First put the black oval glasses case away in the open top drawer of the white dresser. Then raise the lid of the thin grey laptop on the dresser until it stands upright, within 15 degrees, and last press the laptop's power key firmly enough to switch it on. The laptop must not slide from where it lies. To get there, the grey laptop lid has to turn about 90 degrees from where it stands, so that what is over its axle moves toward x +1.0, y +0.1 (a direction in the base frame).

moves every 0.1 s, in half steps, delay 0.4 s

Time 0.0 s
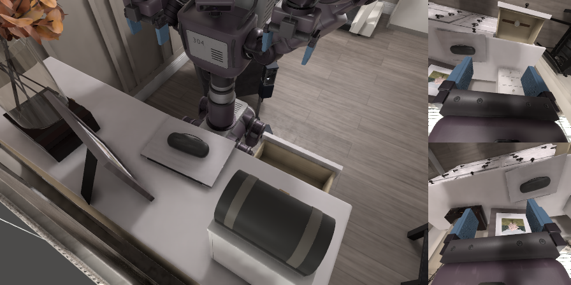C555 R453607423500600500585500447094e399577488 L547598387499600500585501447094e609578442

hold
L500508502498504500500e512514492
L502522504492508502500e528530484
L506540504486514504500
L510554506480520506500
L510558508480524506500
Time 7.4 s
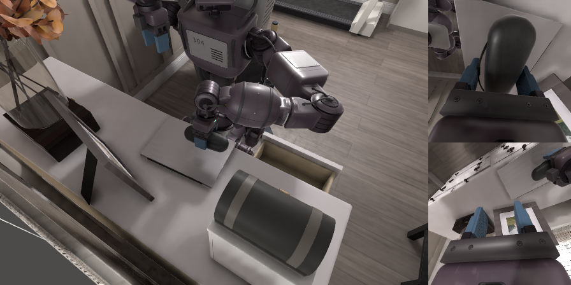C555 R458616421501599488568490427045e398577489 L497674376494599489456487411069e583643378

R522536492486534494500 L608498486500506500500
R520536492484534494500 L606500486500506500500
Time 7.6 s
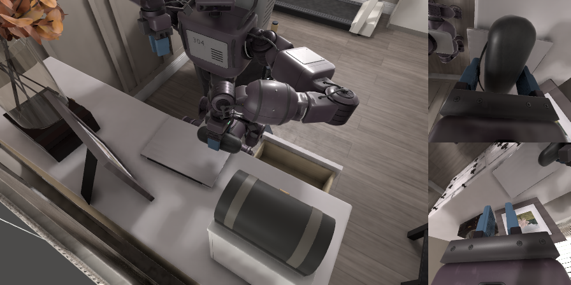C555 R459619421501599483560486422024e399576490 L505673375494599489454487412069e594640383

R518536492484534496500 L606502486500506500500
R518536492484534496500 L606508486500506498500
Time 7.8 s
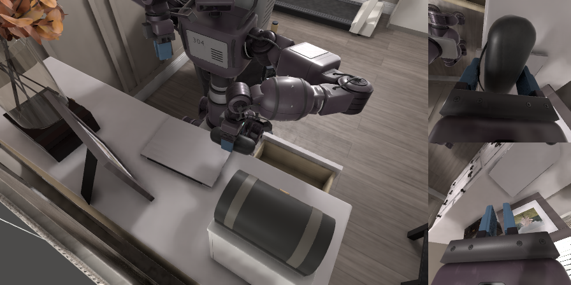C555 R462623419500597477548479414016e400575490 L519673373494599489453487413069e605635390

R520538492484534496500 L606514486
R518538490484534496500e540480494 L604520486500502500500
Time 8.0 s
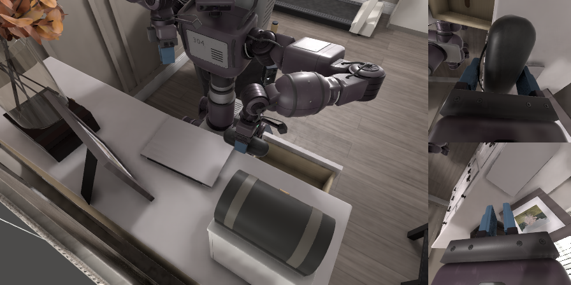C555 R464627418499596472536474411016e402573490 L530673372494599489451488414069e614630398

R518536492484534496500 L604526486
R520536492484534496500 L602534486
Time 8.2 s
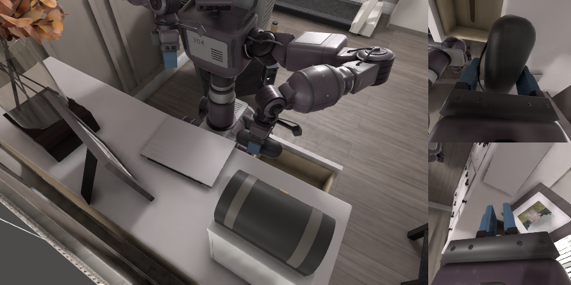C555 R466630418496594467525469408016e404572490 L540674370493599490449488415069e621623408

R520534492484534496500 L598540488
R518536492486534496500 L588542488
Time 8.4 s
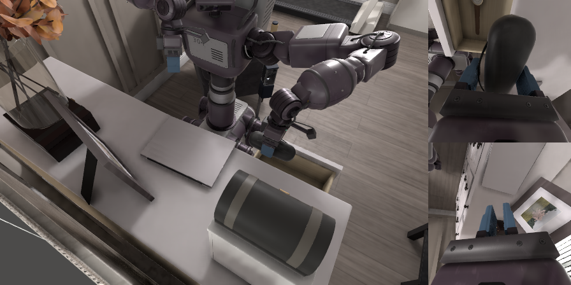C555 R468633417494593463516464408016e407571489 L549675369494599489448488416069e626616417

R516536492486534494500 L578538490
R516532494486530496500 L558528492
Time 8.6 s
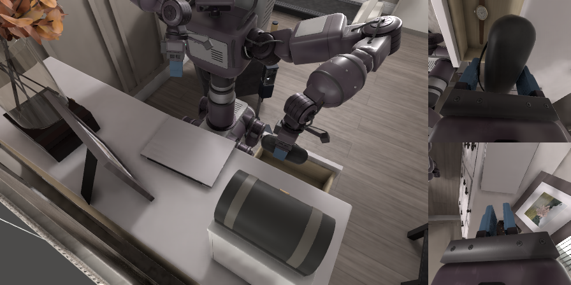C555 R470638416490590458502458409016e411569488 L562678367493599490448488416069e628610425

R514528496488526496500 L542520494
R512520498490520498500 L520510498
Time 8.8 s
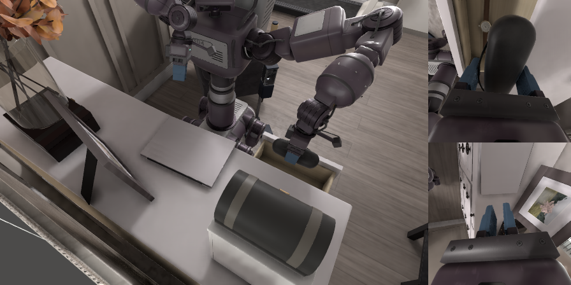C555 R472642415486588454491453412016e416567487 L572683366493599490448488416069e628606431

R506514498494514498500e530494494
R502506498 L500500500
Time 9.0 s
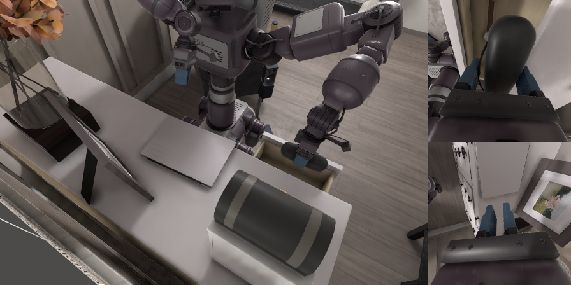C555 R474645414482586452479449416016e421566485 L579687365493599490448488416069e628604433

hold
R500500500
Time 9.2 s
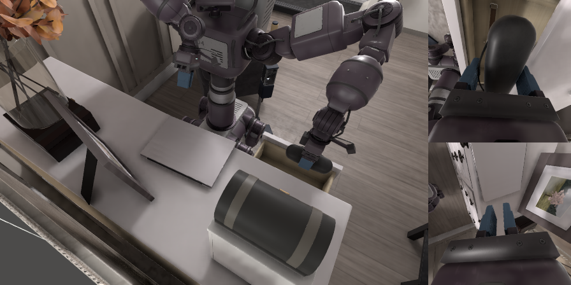C555 R475648414479584450472446421016e426565483 L583688365493599490448488416069e629603434

hold
hold
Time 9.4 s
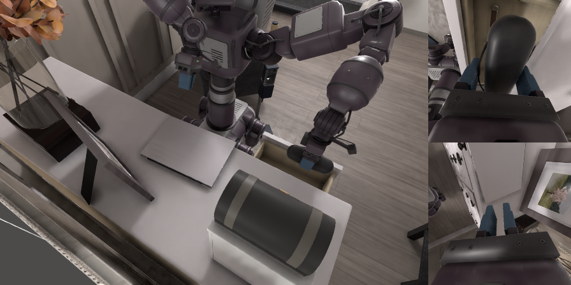C555 R476649413477583450468445423016e429564482 L583689365494599489448488416069e629603434

R506516496498502500500 L500518498498500502500
R514536490 L500542496496500502500
R524560480498504500500 L500572492494500504500
R530574474498506500500 L500588490490500506500
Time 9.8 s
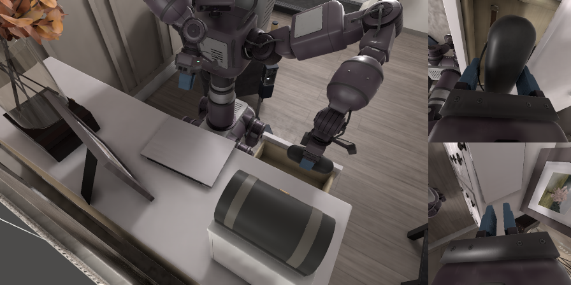C555 R476649413477583450468445423016e430564482 L583689364494599489448488416069e629603434

R532584474498508498500e558536438 L496600486488500508500
R532584474496506498500 L492600480486500508500
